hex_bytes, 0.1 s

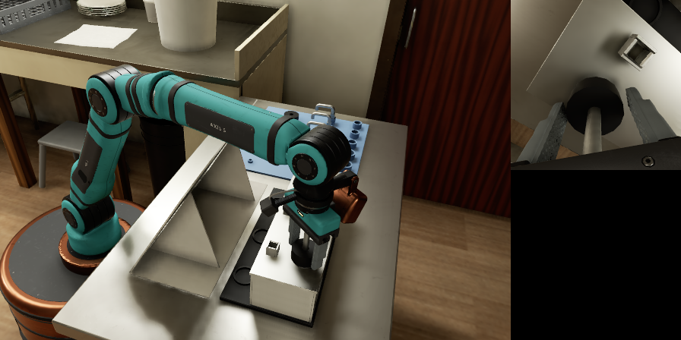R 118 609 583, 0 100 -1, -52 0 85, 64. Base. Camera 748, 2 58 81, 100 -3 0

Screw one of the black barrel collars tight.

8057FB8067E87F85756B1800800800
